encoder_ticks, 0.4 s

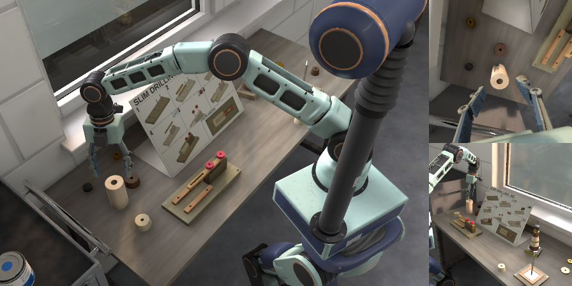R joints -39 57 20 59 -8 67 -93, 414 514 152, -14 8 -99, -54 -84 1, 80. Torso joints 343. Base. Camera -426 661 1135, 59 -35 -73, -51 -86 0
1600,2697,2279,2720,1957,2814,990,80,343,0,0,2048

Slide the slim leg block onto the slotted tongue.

1601,2705,2280,2727,1955,2798,983,80,343,0,0,2048
